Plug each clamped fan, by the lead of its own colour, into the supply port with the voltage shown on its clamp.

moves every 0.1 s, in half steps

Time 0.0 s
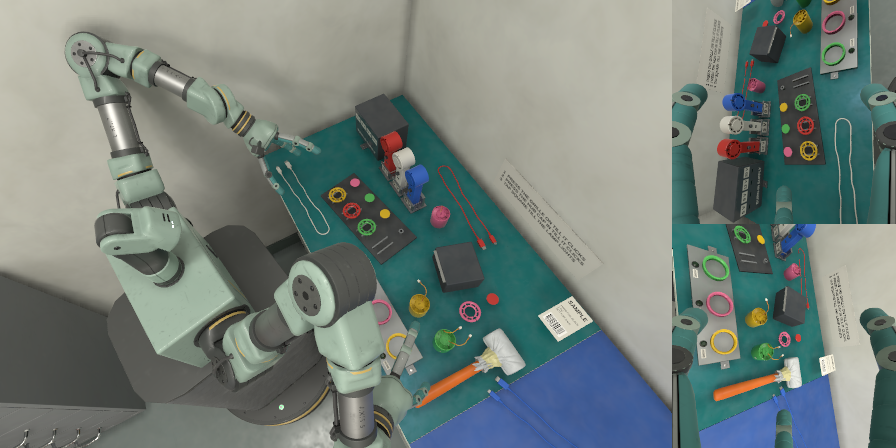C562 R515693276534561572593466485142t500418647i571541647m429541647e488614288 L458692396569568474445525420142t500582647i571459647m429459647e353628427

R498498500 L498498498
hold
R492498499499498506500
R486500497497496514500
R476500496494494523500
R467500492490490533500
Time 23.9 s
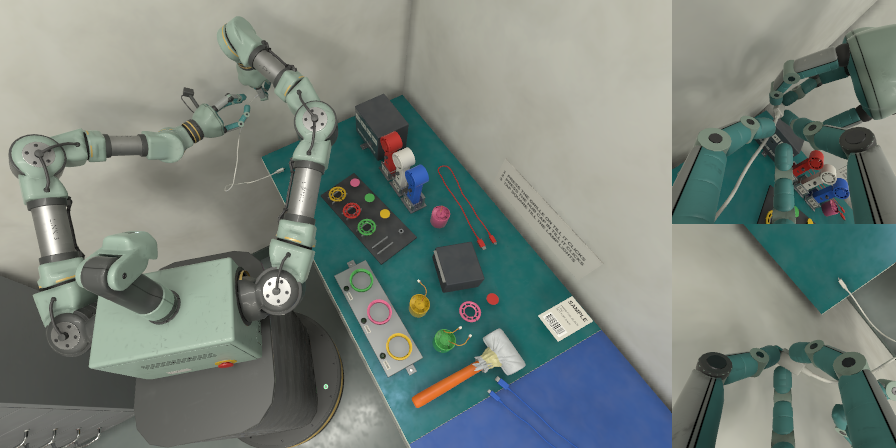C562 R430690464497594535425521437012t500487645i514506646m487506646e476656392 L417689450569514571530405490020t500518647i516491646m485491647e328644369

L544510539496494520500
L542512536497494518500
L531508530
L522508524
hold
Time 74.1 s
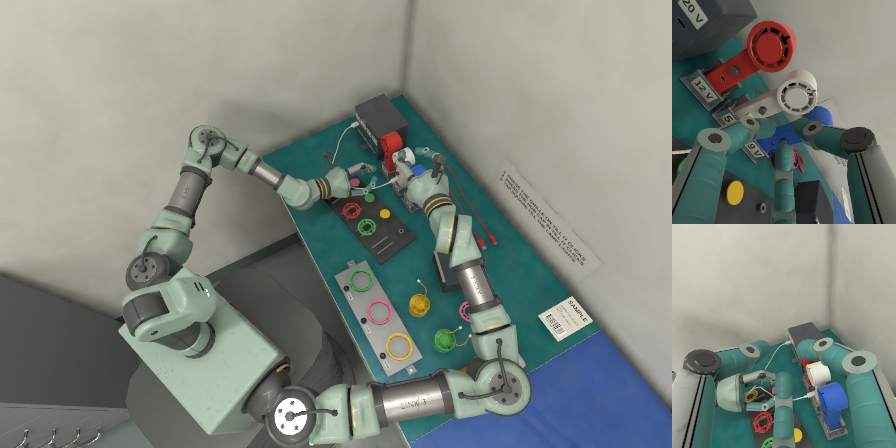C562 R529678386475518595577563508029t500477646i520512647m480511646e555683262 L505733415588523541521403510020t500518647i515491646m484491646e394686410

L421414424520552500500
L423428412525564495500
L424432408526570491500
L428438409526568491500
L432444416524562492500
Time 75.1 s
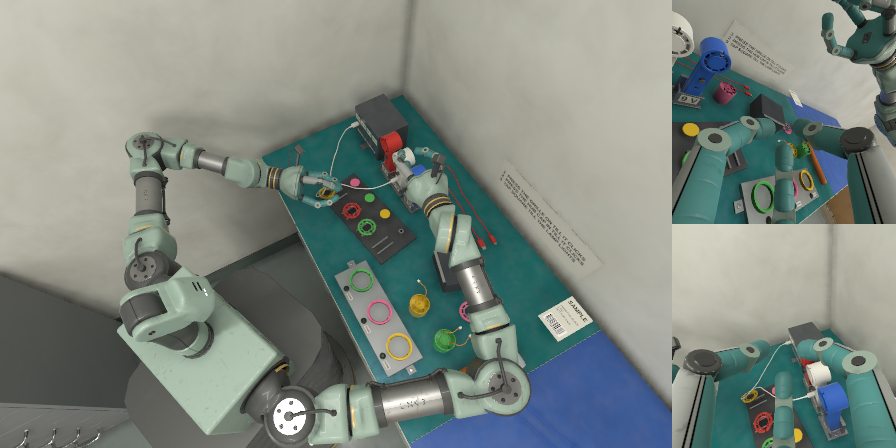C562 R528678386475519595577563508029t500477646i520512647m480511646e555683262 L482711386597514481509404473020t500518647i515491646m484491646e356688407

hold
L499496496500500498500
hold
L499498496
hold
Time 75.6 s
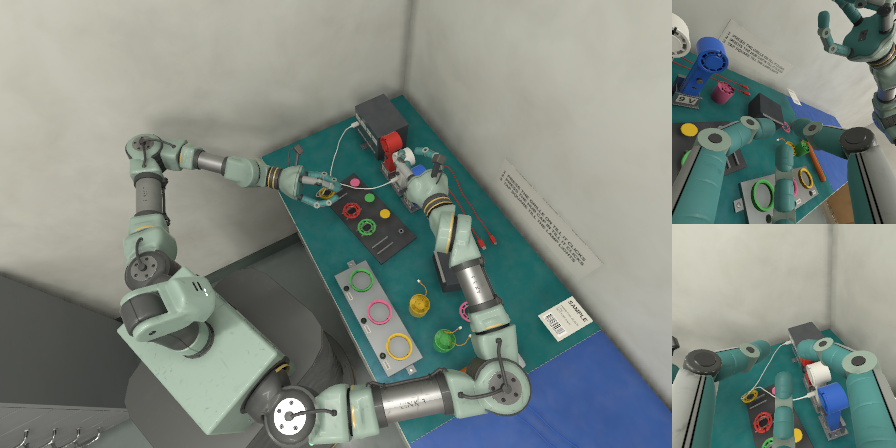C562 R528678386475519595577563508029t500477646i520512647m480511646e555683262 L481711386597514479508404472020t500518647i515491646m484491646e355689407

hold
B498497502
B494491504
B489484506
B485478508
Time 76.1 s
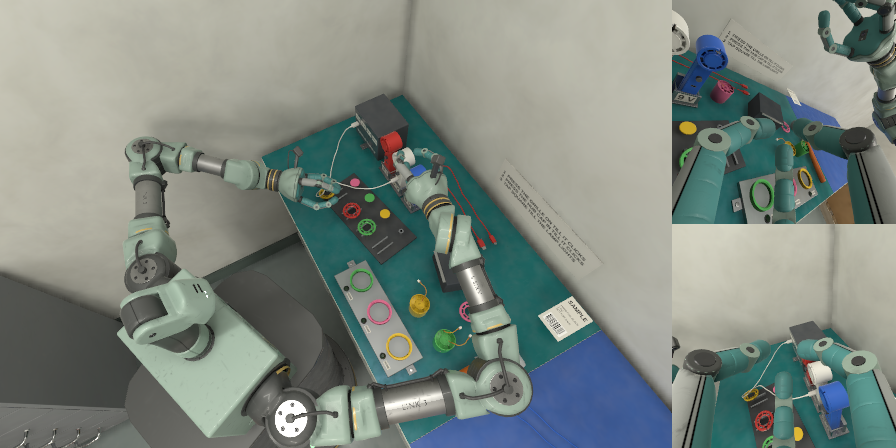C562 R528678385474519595577563509029t500477646i520512647m480511646e556683260 L481711384597513480508404473020t500518647i515491646m484491646e355689403

B482471510
B478465512
B474459514
B471454516
B468449518
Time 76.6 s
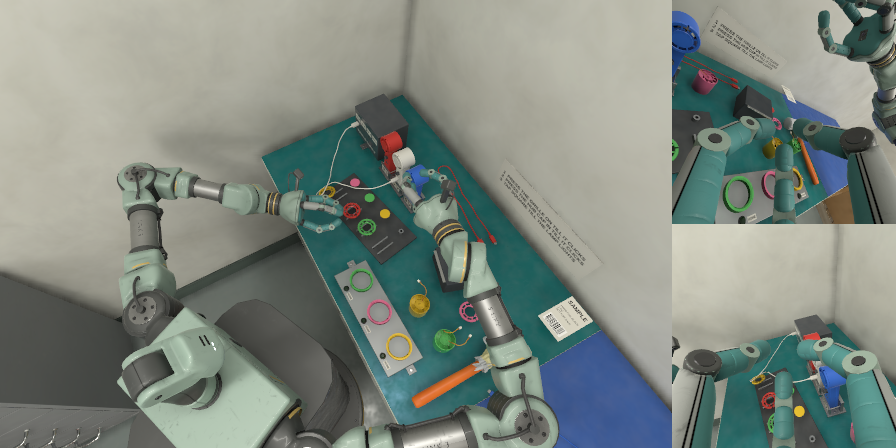C562 R530678370470519594577563512029t500477646i520512647m480511646e564683245 L483711368598514484509404473020t500518647i515491646m484491646e357689379

B466445520
B463442521
B462439522
B460437522
B460436523
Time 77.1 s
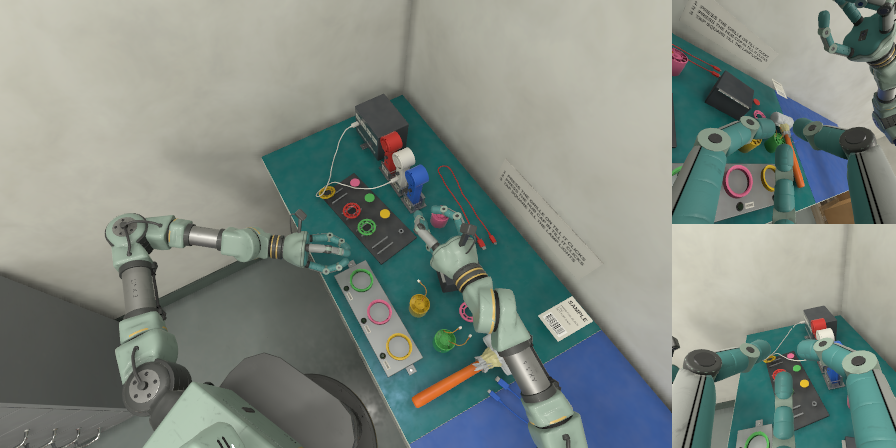C562 R534678342463519591575563518029t500477646i520512647m480511646e577683223 L488711336599513492511404474020t500518647i515491646m484491646e360689341

B459435523
B460435523
B460436523
B461438522
B462440522
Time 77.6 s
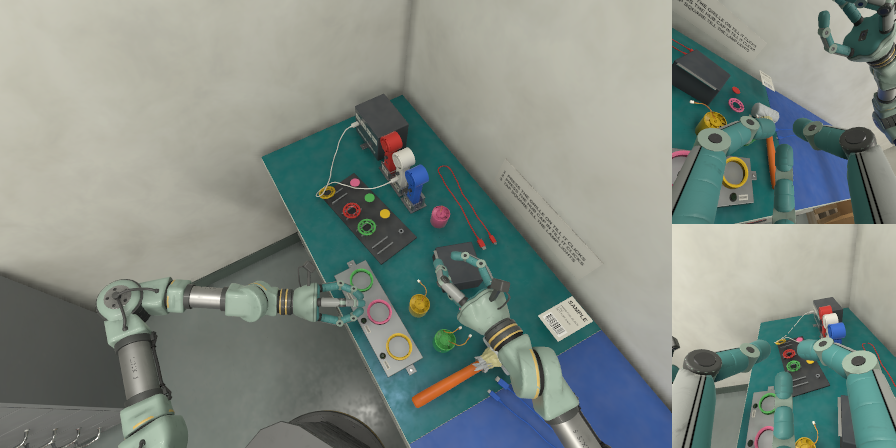C562 R542678315456519588574563524029t500477646i520512647m480511646e594683200 L496711305599514500513404474020t500518647i515491646m484491646e368690300

B464442520
B466446519
B469450517
B472456516
B476461514
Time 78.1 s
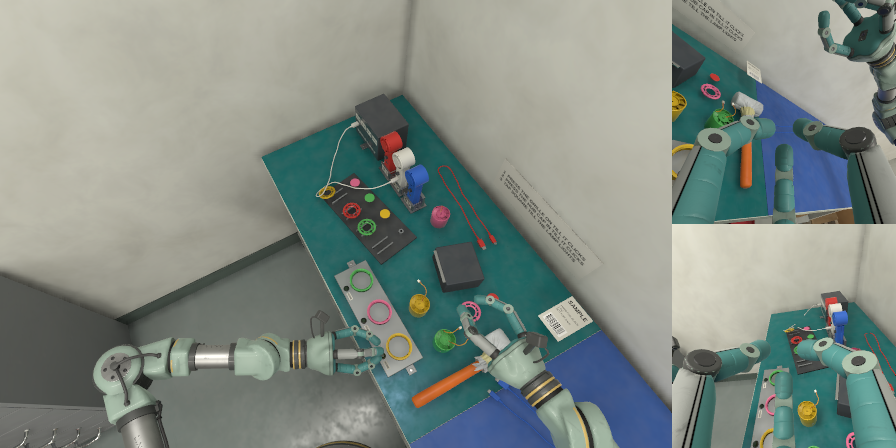C562 R550678293450518585572563529029t500477646i520512647m480511646e609683182 L504710280599514507515404475020t500518647i515491646m484491646e377690267

B479467512
B483472510
B486479508
B491486505
B495493503
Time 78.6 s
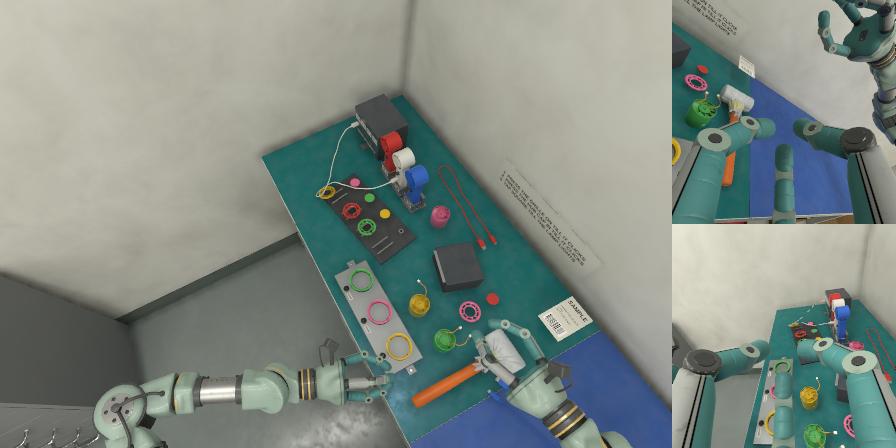C562 R554678283447518583571563531029t500477646i520512647m480511646e616683174 L509711269599514510516404476020t500518647i515491646m484491646e382690251

hold
hold
hold
hold
hold
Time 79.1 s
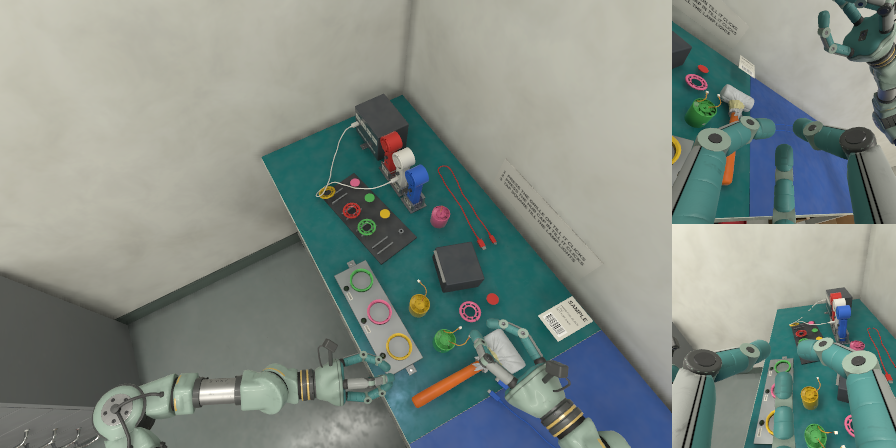C562 R553678283447519583571563531029t500477646i520512647m480511646e617683173 L508711269599514510516404476020t500518647i515491646m484491646e382690250

R518512481492504499500t500499500i501500500 L511494498504502503500
R536530470480508496500 L520492504507502503500
R564552453467514492500 L529488508511504506500
R585564439457520490500 L537484509515506507500
R597576427451522489500 L543482510517508509500
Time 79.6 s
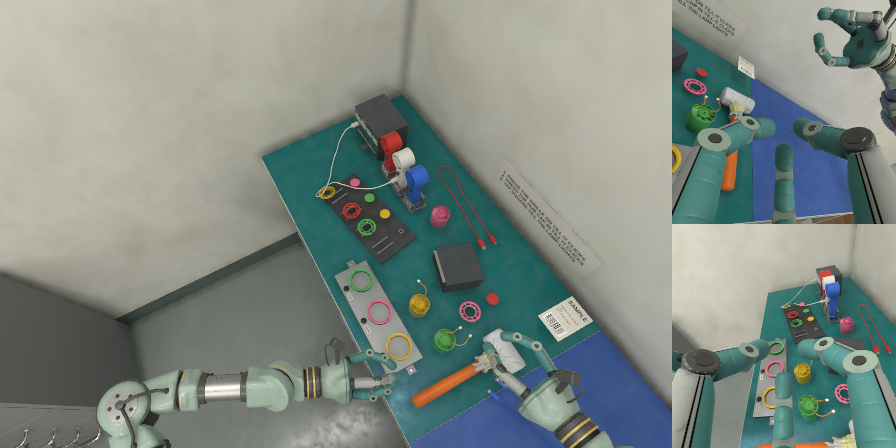C562 R562685277453532582575564517031t500476646i520512647m480511646e620681166 L512709270598516509518406471020t500518647i515491646m484491646e386686252

R604582422447524488500 L549482511519508510500
R609586421443524487500 L554480514520508512500
R606590422441526487500 L560478517522510512500
R600592433439526486500 L563478522524510513500
R587596447437528486500e495472505 L563480524522510512500
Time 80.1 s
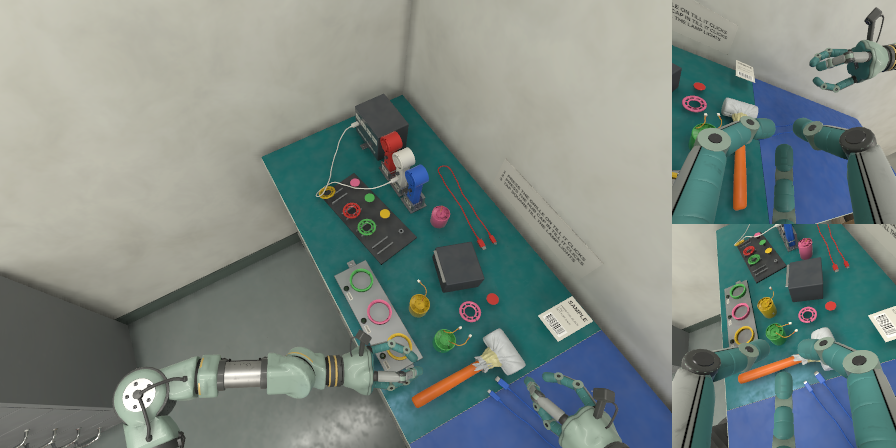C562 R584704262471566570580557479031t500476646i520512647m480511646e623677154 L523706273597523505522413456020t500518647i515491646m484491646e398678258

R569602468436528486500 L558482525522508512500
R551608489432528485500 L554482525520506512500
R535614507430530485500 L547484523519506510500
R525616519428530484500 L541488520515504509500
R520610522432528485500 L535488517513504507500
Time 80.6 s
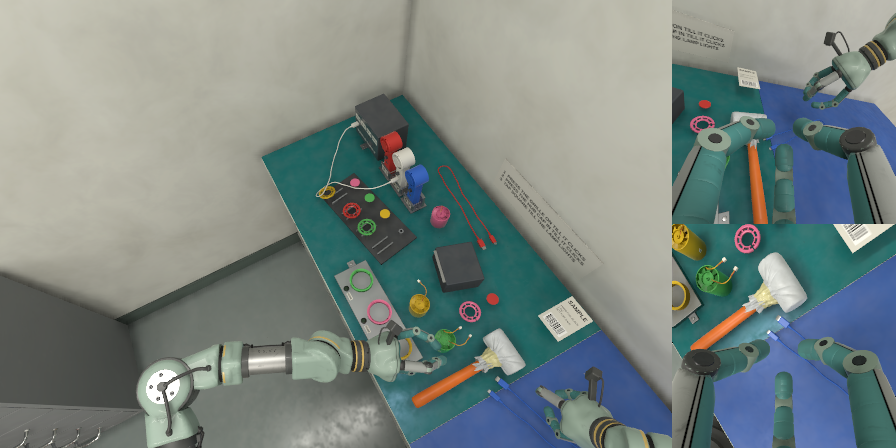C562 R596728258489593535576530442031t500476646i520512647m480511646e617672169 L535704279595530503526422444020t500518647i515491646m484491646e411672261

R516598521437526486500 L530490514511504506500
R511578516452520487500 L524490511509504506500
R506558511463516489500 L519492508507502503500
R503532507 L512494502
L507494497504500501500
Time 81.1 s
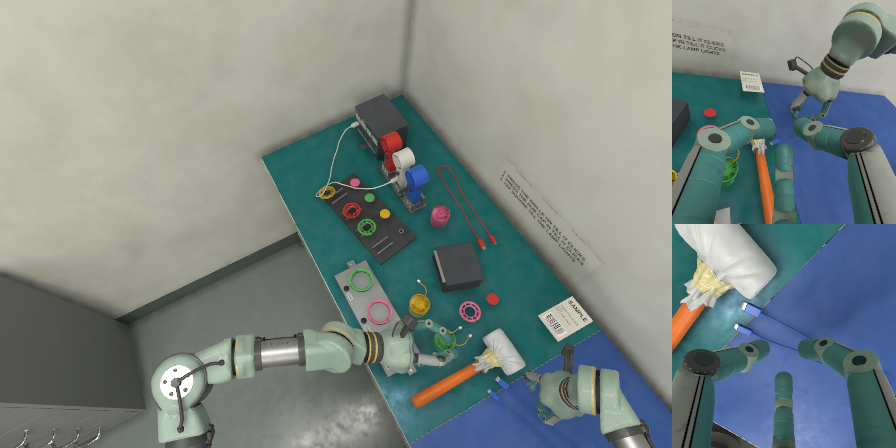C562 R599745261500600502567501426031t500476646i520512647m480511646e605674190 L540703281594533503528426438020t500518647i515491646m484491646e417671263

R500502498
R498498498500500500500
R498498498 L498498498
hold
hold
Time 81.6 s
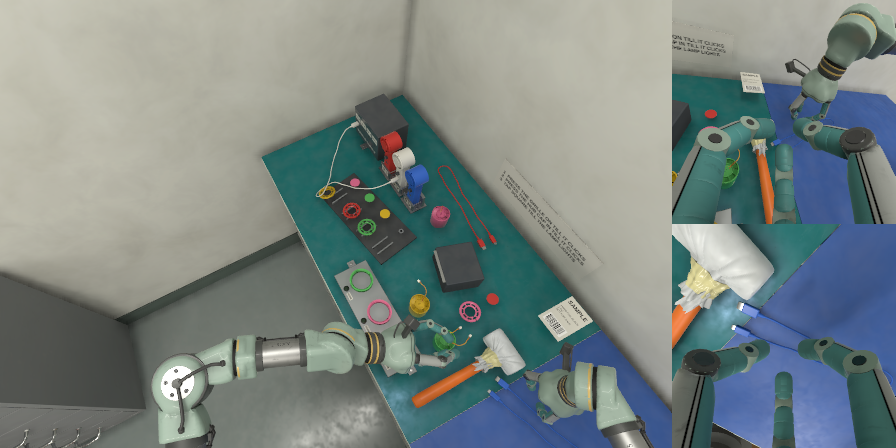C562 R599746261500600501567501426031t500476646i520512647m480511646e604674191 L540702281594533503528427438020t500518647i515491646m484491646e417670263

hold
R494502499500488500500t500503500i496498500m503498500
R492508500500474500500t500504500
R485518503500456500500t500504500
R483522505500444500500t500503499i495497498m504498498
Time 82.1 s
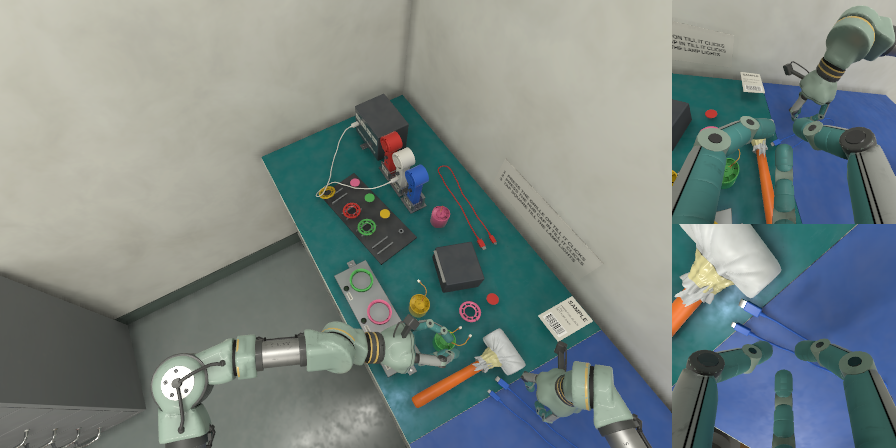C562 R598747262500600500575500434024t500480646i517510647m482510646e604675192 L540702281594533503528427438020t500518647i515491646m484491646e417670263

R480526506500436500500t500501500i499500500m501500500
R480526506500436500500t500502499i496498498m504498499
R483526505500444500500t500505498i493496497m507496497
R485528503500458500500t500499501i501500501m499501501
R490534500500472500500t500498502
